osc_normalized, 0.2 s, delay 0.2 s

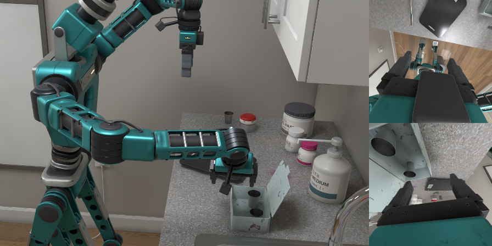R 562 -260 100, 5 56 -83, -100 6 -2, 94. L 409 24 321, 0 0 -100, 0 -100 0, 94. Camera 481 -1373 786, -5 90 -43, 100 7 3

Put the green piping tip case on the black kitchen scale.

[0.010, -0.045, -0.004, -0.120, 0.014, 0.022, -1.00, 0.000, 0.000, 0.000, 0.000, 0.000, 0.000, -1.00]
